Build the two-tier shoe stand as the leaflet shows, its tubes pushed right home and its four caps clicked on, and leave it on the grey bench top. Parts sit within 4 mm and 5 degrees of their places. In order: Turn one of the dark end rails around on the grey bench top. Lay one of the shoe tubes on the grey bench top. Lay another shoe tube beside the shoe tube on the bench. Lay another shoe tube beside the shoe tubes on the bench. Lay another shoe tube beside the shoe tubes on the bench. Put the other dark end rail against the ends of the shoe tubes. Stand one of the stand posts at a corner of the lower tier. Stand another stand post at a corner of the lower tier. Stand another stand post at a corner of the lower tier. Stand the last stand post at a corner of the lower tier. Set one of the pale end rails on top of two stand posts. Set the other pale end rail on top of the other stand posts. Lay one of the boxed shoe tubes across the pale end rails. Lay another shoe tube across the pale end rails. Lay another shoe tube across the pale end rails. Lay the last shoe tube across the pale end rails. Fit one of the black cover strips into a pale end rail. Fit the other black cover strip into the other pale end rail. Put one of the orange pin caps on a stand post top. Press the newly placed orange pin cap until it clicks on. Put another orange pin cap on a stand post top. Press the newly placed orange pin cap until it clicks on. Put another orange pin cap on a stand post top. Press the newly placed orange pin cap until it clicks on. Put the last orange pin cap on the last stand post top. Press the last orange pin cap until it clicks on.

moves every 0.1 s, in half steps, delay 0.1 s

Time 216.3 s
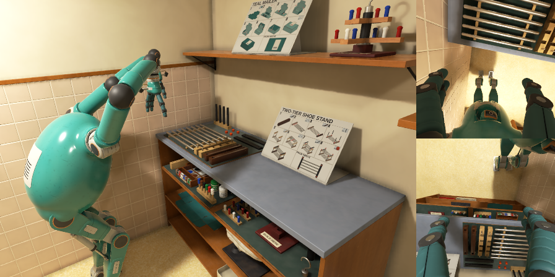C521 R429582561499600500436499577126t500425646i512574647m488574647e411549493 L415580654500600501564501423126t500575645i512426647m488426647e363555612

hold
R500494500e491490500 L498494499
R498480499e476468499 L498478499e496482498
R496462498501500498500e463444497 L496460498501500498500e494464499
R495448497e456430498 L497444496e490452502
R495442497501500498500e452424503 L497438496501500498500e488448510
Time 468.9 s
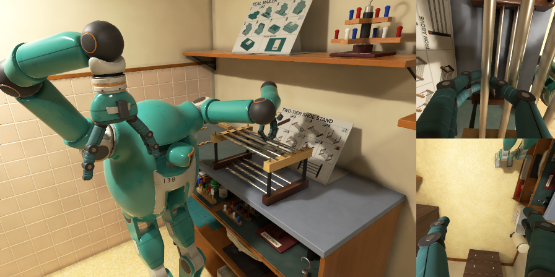C521 R445559374500600500573500568126t500425646i512574647m488574647e381518408 L561616543500600499415500448010t500514645i512486646m488486646e539563473

Lt500501500i500499500m500499500
Lt500502500i500498500m500498500
Lt500503500i500497500m500497500
Lt500504500i500496500m500496500
Lt500505500i500496500m500495500
Lm500497500
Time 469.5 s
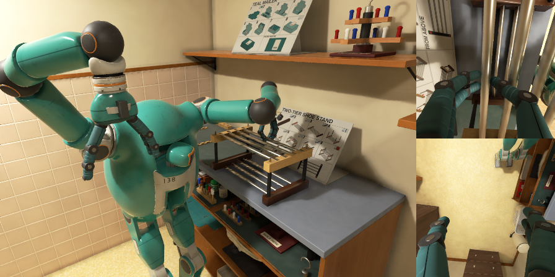C521 R446559374500600500573500568126t500425646i512574647m488574647e381518408 L561616544500600499415500448018t500518646i512483647m488483647e539563473

Li500498500
hold
L500498500
L500484500
L500468500
L500462500
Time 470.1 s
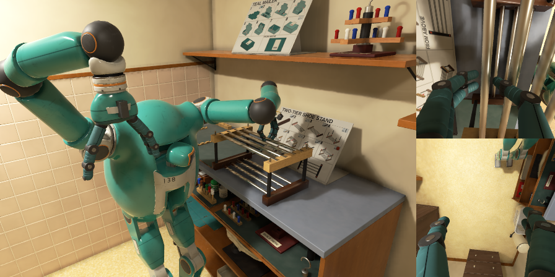C521 R446559374500600500573500568126t500425646i512574647m488574647e381518408 L561615544500600499415500448024t500521646i512480647m488480647e539562473

L500466500
L500480500
hold
hold
hold
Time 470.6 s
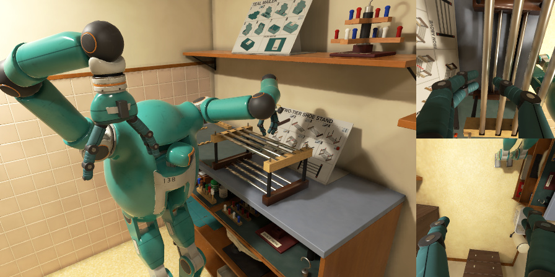C521 R446559374500600500573500568126t500425646i512574647m488574647e381518408 L561608544500600499415500448024t500521646i512480647m488480647e539559473

Lt500503501i500497501m500497501
Lt500516504i500484504m500484504
Lt500534504i500470503m500465504
Lt500542501i500456500m500458501
Lt500536497i500464497m500461496
Lt500522496i500474496
Lt500514496
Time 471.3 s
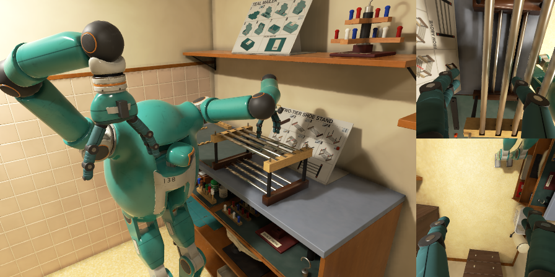C521 R445559374500600500573500568126t500425646i512574647m488574647e381518408 L561608544500600499415500448107t500563649i512439650m488438650e539559473

Li500494498
hold
L500500510t500491500i500507500m500508500
L498500533t500487500i500512500m500512500
L498500559i500511500m500511500e538482544
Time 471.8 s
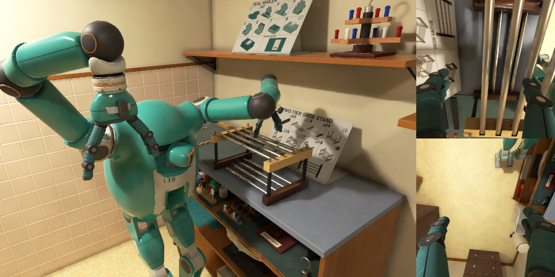C521 R445559374500600500573500568126t500425646i512574647m488574647e381518408 L561608544500600499415500448126t500574646i512428647m488428647e539558474

L498502582t500491499i500510499m500510499e550476564
L496502594502500500500t500493499i500510499m500510499e556478578
L495502600t500494500i500511500m500511500e555482586
L495500602t500494500i500512500m500512500
L495498602t500493500i500513496m500512496
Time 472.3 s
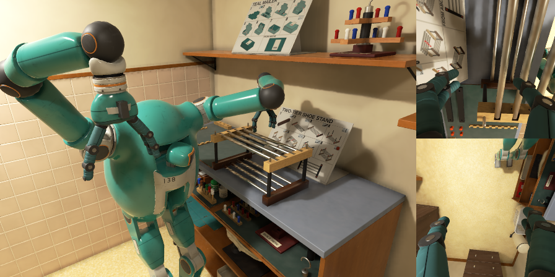C521 R446560374500600500573500568126t500425646i512574647m488574647e382518407 L560608566500600499415500448094t500558645i512447646m488447646e552553492

L493500603t500492500i500512492m500512492
L495500602502498502500t500492500i500513485m500513485
L495502600t500491498i500512488m500512488
L495506600t500491494i500509492m500509492
L496520596t500491490i500503497m500503497
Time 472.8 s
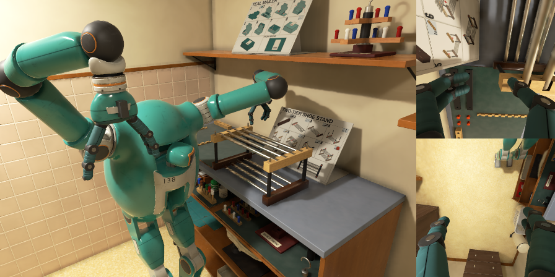C521 R446559374500600500573500568126t500425646i512574647m488574647e381518408 L558608593499600499415499447062t500547645i512467634m488468634e562550519

L497542586t500489487i500502499m500502499
L496564572t500489489
L498580559502500500500t500494499i500503499m500503499
L499588551t500505505i500501500m500501500
L498590547t500502500
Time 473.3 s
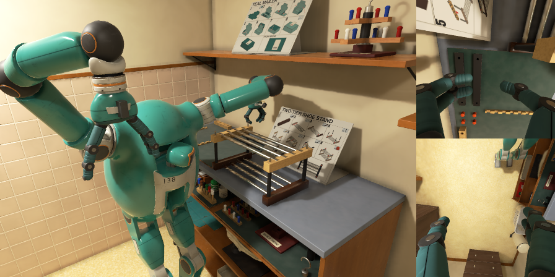C521 R445559374500600500573500568126t500425646i512574647m488574647e381518408 L557621615499600499415499447042t500531631i512472631m488472631e563553541

L498586545t500498495
L498584545t500495495
L499572539t500500499
L499554529t500497498i500503499m500503499
L499532516t500498500i500499500m500499500
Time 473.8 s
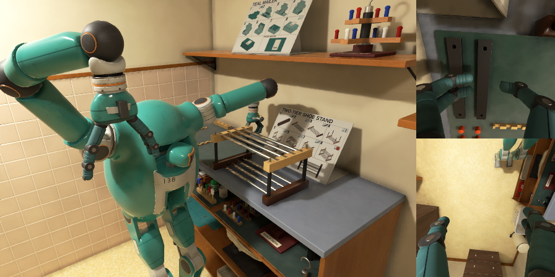C521 R446559374500600500573500568126t500425646i512574647m488574647e381518408 L557644627499600500415499447041t500531630i512472631m488472631e561559557

L499514506i500499500m500499500
hold
hold
hold
L496516503
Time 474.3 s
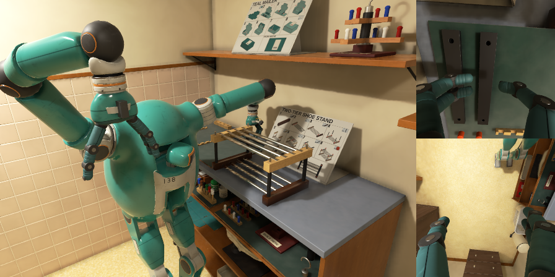C521 R445559374500600500573500568126t500425646i512574647m488574647e381518408 L557648629500600500415500447040t500529630i512472630m488472630e560560560

L493534505500502500500
L493544505
L497544505
L498540502
L500534500
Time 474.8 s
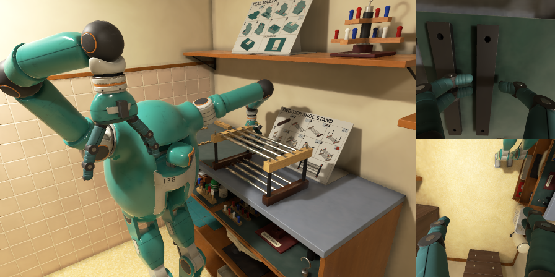C521 R445559374500600500573500568126t500425646i512574647m488574647e381518408 L556656630500600500415500448040t500529630i512472630m488472630e559561565

L500520500
hold
hold
hold
L500502500t500495500i500504501m500504501
L500500500
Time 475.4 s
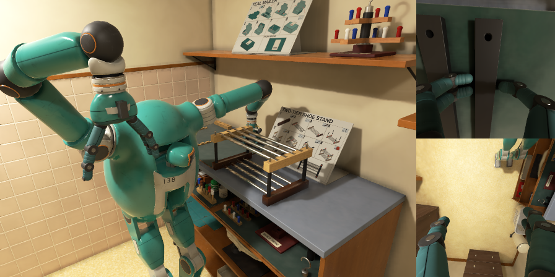C521 R445559373500600500573500568126t500425646i512574647m488574647e381518408 L555660630500600501415500448040t500529629i512472630m488472630e558562567

Li500505500m500505500
L500500498t500497500i500505500m500505500
Li500505500m500505500
Lt500498500i500505500m500505500
Lt500498498i500503499m500503499
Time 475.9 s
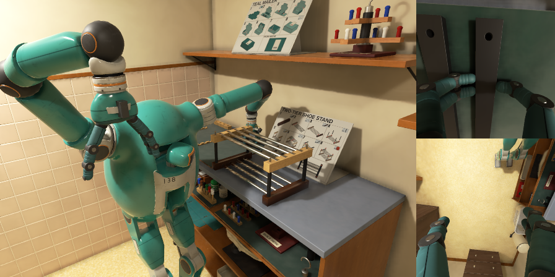C521 R445559374500600500573500568126t500425646i512574647m488574647e381518408 L555660630500600500415500448030t500524630i512477631m488477631e558562567

Lt500492495i500507496m500507496
Lt500488493i500510495m500510495
hold
Lt500487495i500511496m500511496
hold
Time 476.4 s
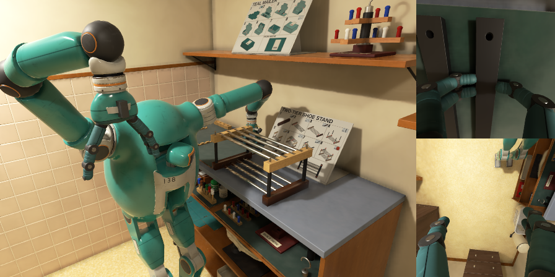C521 R446559374500600500573500568126t500425646i512574647m488574647e381518408 L556660630500600500415500448027t500523628i512479630m488479630e558562567

L500496500t500487494
L500494500
L500488500
L500482500
L500476500
